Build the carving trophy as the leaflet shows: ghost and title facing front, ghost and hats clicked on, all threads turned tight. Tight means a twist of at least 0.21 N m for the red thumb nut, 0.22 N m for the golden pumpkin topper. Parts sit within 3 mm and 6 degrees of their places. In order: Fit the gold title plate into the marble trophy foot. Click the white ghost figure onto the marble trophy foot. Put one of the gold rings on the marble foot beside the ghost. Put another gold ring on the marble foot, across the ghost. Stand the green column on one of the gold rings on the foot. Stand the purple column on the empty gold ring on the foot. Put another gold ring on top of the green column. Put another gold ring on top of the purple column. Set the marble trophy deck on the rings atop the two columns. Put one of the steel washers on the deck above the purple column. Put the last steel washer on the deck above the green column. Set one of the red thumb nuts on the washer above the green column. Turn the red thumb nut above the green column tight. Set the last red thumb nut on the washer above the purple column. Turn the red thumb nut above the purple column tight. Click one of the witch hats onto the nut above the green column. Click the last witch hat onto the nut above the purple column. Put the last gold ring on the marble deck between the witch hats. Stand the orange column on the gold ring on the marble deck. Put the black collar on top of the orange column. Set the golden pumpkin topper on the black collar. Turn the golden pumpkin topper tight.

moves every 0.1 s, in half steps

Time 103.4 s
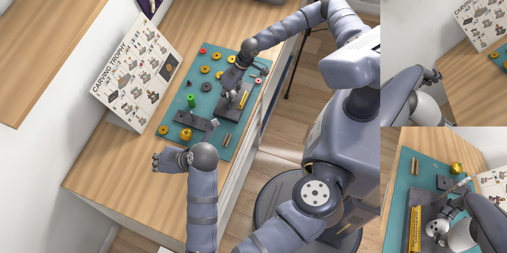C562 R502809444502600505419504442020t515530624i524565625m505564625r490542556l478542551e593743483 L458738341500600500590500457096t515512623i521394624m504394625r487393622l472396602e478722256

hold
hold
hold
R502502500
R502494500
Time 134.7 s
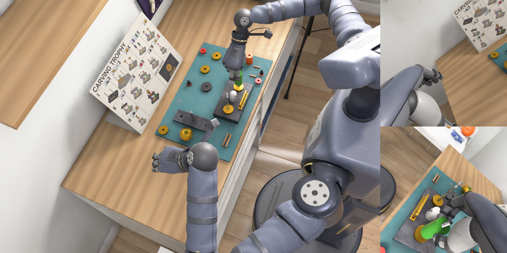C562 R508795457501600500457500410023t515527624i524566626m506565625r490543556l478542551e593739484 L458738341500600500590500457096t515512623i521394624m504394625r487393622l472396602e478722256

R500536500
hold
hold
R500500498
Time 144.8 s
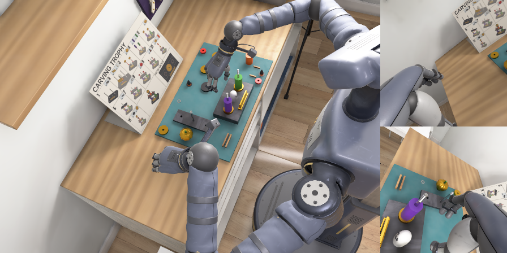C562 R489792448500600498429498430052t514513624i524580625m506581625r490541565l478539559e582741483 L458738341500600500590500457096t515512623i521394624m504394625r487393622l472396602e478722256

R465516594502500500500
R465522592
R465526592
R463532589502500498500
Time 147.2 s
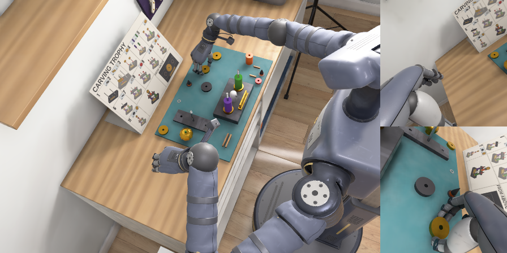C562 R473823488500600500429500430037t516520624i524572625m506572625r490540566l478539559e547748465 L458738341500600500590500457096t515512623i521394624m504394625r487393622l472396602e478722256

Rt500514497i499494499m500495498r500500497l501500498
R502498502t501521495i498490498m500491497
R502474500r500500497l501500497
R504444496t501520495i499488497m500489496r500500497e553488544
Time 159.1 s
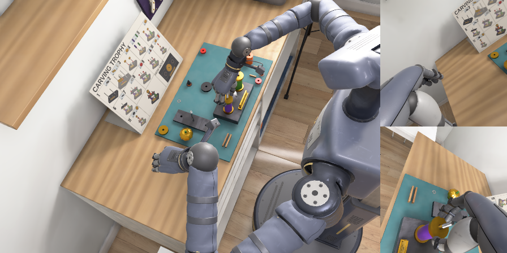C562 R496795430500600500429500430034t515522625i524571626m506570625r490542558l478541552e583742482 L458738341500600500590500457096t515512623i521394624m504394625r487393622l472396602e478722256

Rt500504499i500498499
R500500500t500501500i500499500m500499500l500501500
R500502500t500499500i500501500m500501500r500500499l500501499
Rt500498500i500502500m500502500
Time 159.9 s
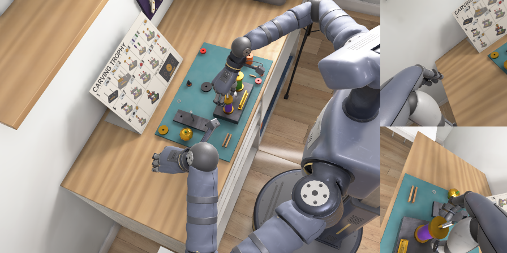C562 R496795430500600500429500430045t514516625i523577625m506576625r490542558l478541552e583743482 L458738341500600500590500457096t515512623i521394624m504394625r487393622l472396602e478722256

Rr500499506l501497504
Rl501499505
R500490500r500501503
R500474500r500500502
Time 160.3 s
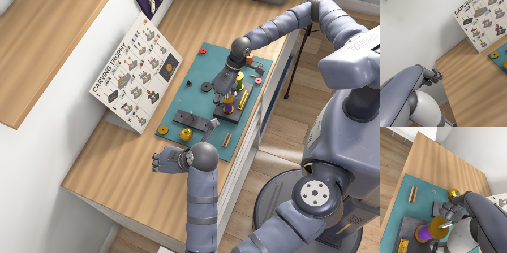C562 R496795430500600500429500430050t514514625i523580625m506579625r490541564l479539558e583742482 L458738341500600500590500457096t515512623i521394624m504394625r487393622l472396602e478722256

R500462500r500500502
R500462500l500500501
R502474500r500500501
R500488500
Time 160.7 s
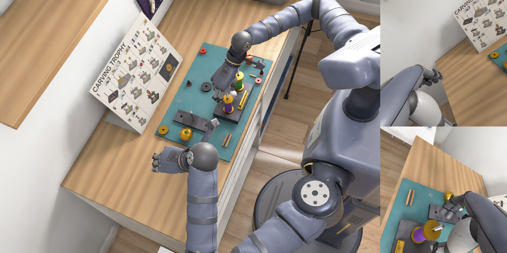C562 R496788430500600500429500430051t514514625i523580625m506579625r490540566l479539559e582740483 L458738341500600500590500457096t515512623i521394624m504394625r487393622l472396602e478722256

hold
hold
hold
Rt501498500i500503501m500497499
Rt500491501i497511502m499483490
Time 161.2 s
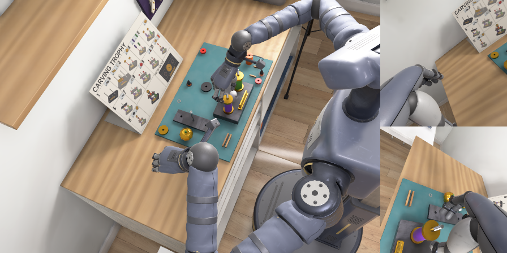C562 R496787430500600500429500430052t515513625i523582626m506577625r490540566l478539560e582740483 L458738341500600500590500457096t515512623i521394624m504394625r487393622l472396602e478722256

Rt500481500i494519500m499469472
Rt500477499i494521498m500469456
Rt501483498i495514497m501482462
Ri498507498m501495481
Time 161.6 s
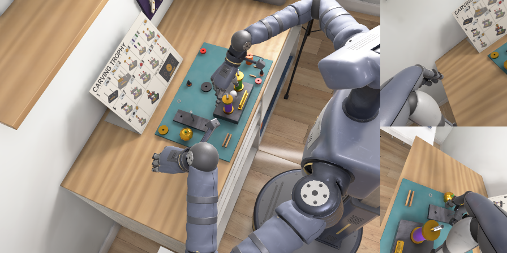C562 R496787430500600500429500430069t515490624i516605624m506543579r490540566l478539560e582740483 L458738341500600500590500457096t515512623i521394624m504394625r487393622l472396602e478722256

Rt500497499i498502499m501498493
Rm500500496
Rt500507501i499497501
R500494500500504502500t500515501i500491501
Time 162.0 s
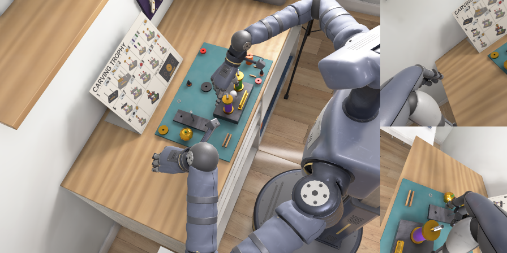C562 R496787430500600500429500430066t515492624i515602625m506543574r490540566l478539560e582740483 L458738341500600500590500457096t515512623i521394624m504394625r487393622l472396602e478722256

R496490500498508502500t500515499i500488501
R490486497498512502500t500512494i500489498
R484484497498514502500t500511487i500490491
R476486496500514502500t501511484i501488483
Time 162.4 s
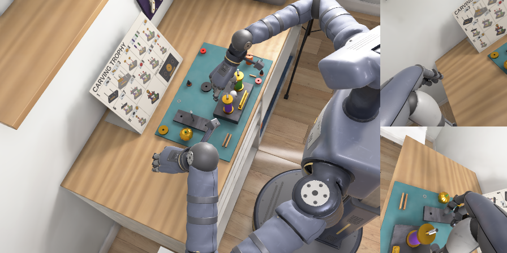C562 R493784430499600499423498437039t516510616i515585620m506543574r490540566l478539560e582739483 L458738341500600500590500457096t515512623i521394624m504394625r487393622l472396602e478722256

R468488496500514502500t501511488i501489485
R464492493498514502500t501513494i501490491
R462494493498514502500i501490497
R462496493500514502500t500505499i500494499
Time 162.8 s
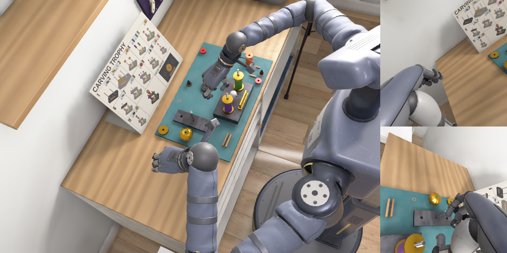C562 R485783428497600498417497445019t517524607i517571608m506543574r490540566l478539560e576741482 L458738341500600500590500457096t515512623i521394624m504394625r487393622l472396602e478722256

R460498493500514502500t500500499i501494500e469502492
R462502493498514504500
R462502495498516504500t500499500
R462504493500514502500t501503500
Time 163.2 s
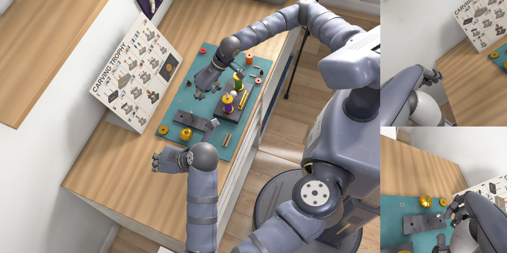C562 R477783427495600497411495455017t517523606i518567608m506543574r490540566l478539560e570742480 L458738341500600500590500457096t515512623i521394624m504394625r487393622l472396602e478722256

R462506493500514502500t501504500
R462510493500514504500t500501500i500498499
R462512493500514504500t500503499i501494498m500500498r500500498l500500498
R464514493500514502500t499500500i500499499m501500500r500499500l501500500
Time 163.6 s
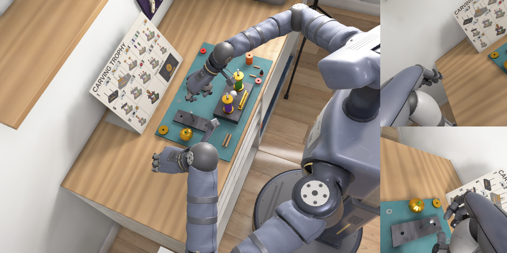C562 R469785425493600498407493464012t517527606i518564607m506543573r490540565l478539559e564745476 L458738341500600500590500457096t515512623i521394624m504394625r487393622l472396602e478722256

R466516493500514502500t500501500i499502500m500500501r500500501
R468520494500514504500i499503501r500500501
R470522494500514504500
R474526496500516502500
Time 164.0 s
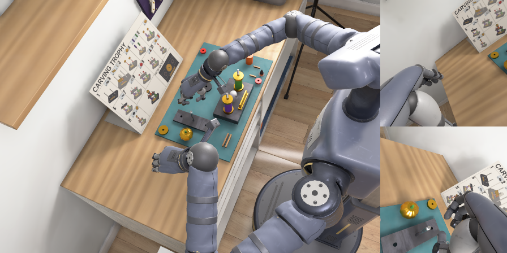C562 R462790424491600498404491474013t517527606i517567608m506543574r490540566l479539560e559748472 L458738341500600500590500457096t515512623i521394624m504394625r487393622l472396602e478722256

R478528496500516502500
R484526497500514504500
R490524499500514504500
R496520500500514504500
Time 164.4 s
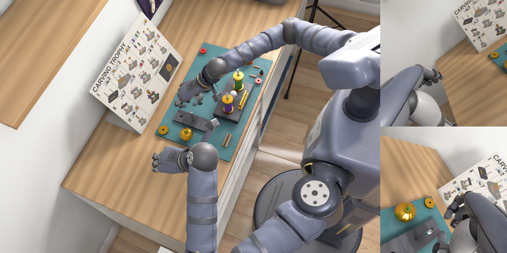C562 R459795424489599499402489485013t517527606i517567608m506543574r490540566l479539560e557753469 L458738341500600500590500457096t515512623i521394624m504394625r487393622l472396602e478722256

R498516498500514502500
R500512498500512502500
R500510500500508502500
hold
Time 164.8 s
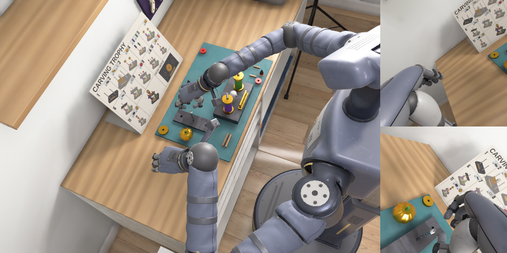C562 R458798424488599499401488492013t517527606i517567608m506543574r490540566l479539560e558756467 L458738341500600500590500457096t515512623i521394624m504394625r487393622l472396602e478722256

R500502500
hold
hold
R500522500
R502544500500502500500
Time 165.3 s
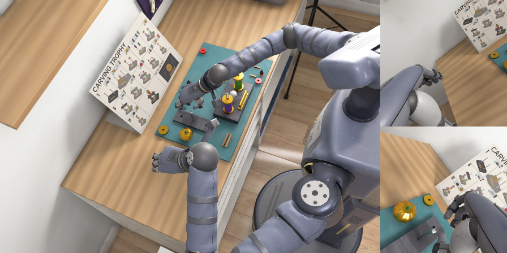C562 R458801424488599499401488492013t517527606i517567608m506543574r490540566l479539560e558757467 L458738341500600500590500457096t515512623i521394624m504394625r487393622l472396602e478722256

R502550500
R500540500t500504500i500496500e502508494
R500524500i500495500e500502498
R500512502t500504500
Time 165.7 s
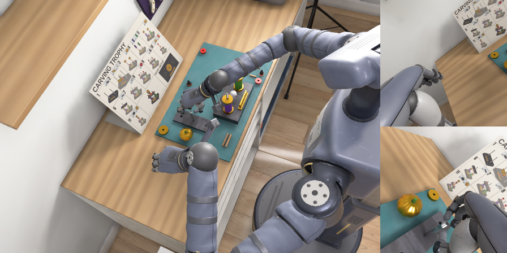C562 R458808424488599499401488493008t517530606i518563608m506543574r490540566l479539560e559759465 L458738341500600500590500457096t515512623i521394624m504394625r487393622l472396602e478722256

R502508500i501495500
Rt500502500i500495500
R500502500t500502500i500495500
R500502500t500503500i500495500
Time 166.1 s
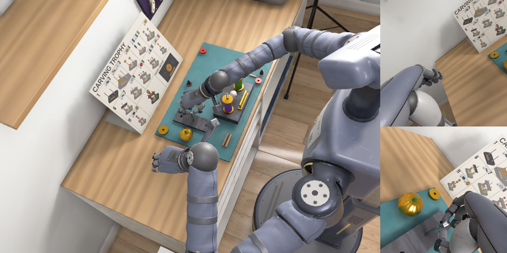C562 R458809424488599499401488493003t517533606i518558608m506543574r490540566l479539560e559760465 L458738341500600500590500457096t515512623i521394624m504394625r487393622l472396602e478722256

Rt501503500i501495500
Rt501503500i501494499
Rt500503500i500499499
Rt500500499i500498498
Rt500505497i501494496m500500498r500500498l500500498
Rt501509495i502489494m500500497r500500497l500500497
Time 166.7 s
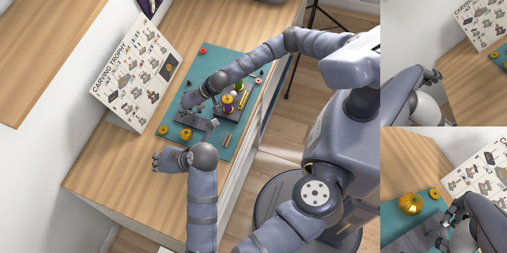C562 R459809424488599499401488493000t518536606i519554608m506543573r490540565l479539559e559760465 L458738341500600500590500457096t515512623i521394624m504394625r487393622l472396602e478722256

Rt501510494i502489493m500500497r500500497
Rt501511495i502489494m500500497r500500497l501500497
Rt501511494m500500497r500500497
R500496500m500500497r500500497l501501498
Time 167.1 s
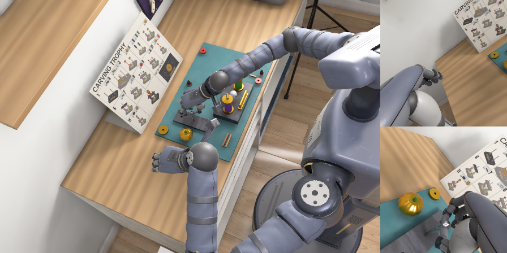C562 R459809424488599499401488493000t518536606i520554608m506543569r490540561l479539555e559760465 L458738341500600500590500457096t515512623i521394624m504394625r487393622l472396602e478722256

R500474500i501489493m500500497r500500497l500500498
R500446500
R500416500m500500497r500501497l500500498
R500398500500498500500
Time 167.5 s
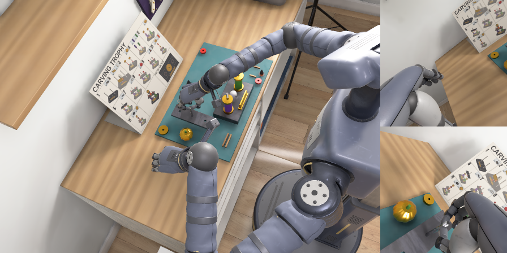C562 R459797424488599499401488493000t517536606i519553608m506543566r490540558l479539553e558756467 L458738341500600500590500457096t515512623i521394624m504394625r487393622l472396602e478722256

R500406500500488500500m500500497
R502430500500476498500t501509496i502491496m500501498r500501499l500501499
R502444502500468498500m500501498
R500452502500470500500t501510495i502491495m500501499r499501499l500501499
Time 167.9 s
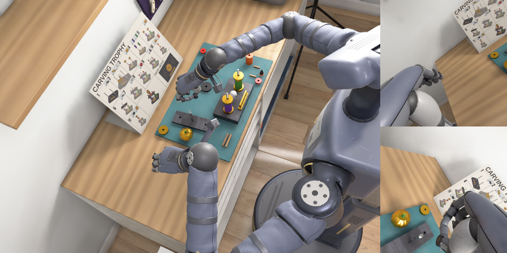C562 R459781424488599498404488475000t518539605i520549607m506544563r490541557l479540552e556748471 L458738341500600500590500457096t515512623i521394624m504394625r487393622l472396602e478722256

R500474502498482500500t501512494m500501499r499501499l500501499
Rl500501499
R500500498500500500500r500501499
Rt501509495i501493495m500501499r500501498l500501499
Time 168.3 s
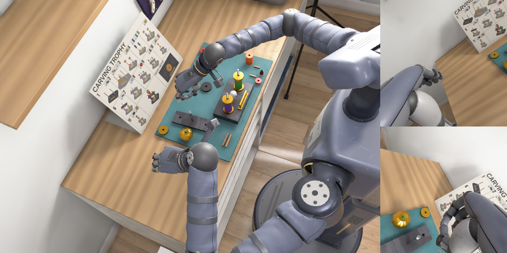C562 R459779424488599497405488471000t517539606i520549607m506545563r490542556l478542551e556746472 L458738341500600500590500457096t515512623i521394624m504394625r487393622l472396602e478722256

Rt501504498i501498498m500501497r500501498l500501498
R500500500t500501500i500501500m500500499r500501499l500501500
Rt500499500i499502500m500499501r500500501l500500501
R500498500t500493500i499508501m500499505r500498505l501498505
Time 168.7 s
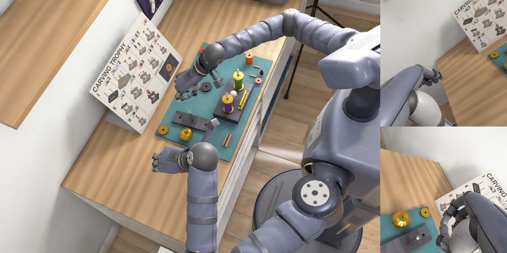C562 R459779424488599497405488471000t517539606i520552607m506545562r490543555l478542551e556746472 L458738341500600500590500457096t515512623i521394624m504394625r487393622l472396602e478722256

Rt500489502i499515501m500497508r500497510l501497507
R500498500t500488501i498515501m500497509l501498505
Rt500493500m500500509
Rr500500502l500500502
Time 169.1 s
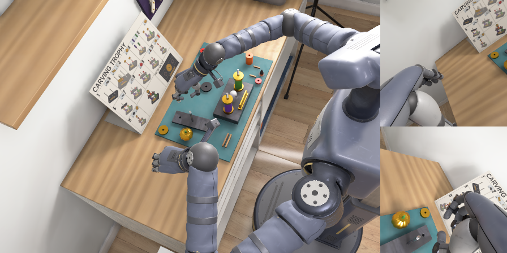C562 R459779424488599497405488471013t517527606i518567608m506543573r490540565l478540556e556745472 L458738341500600500590500457096t515512623i521394624m504394625r487393622l472396602e478722256

Rm500501503r500500502
R500514500500502500500i500499499
R498536500500508500500l501500501
R496560498500514500500i500499500l501500501
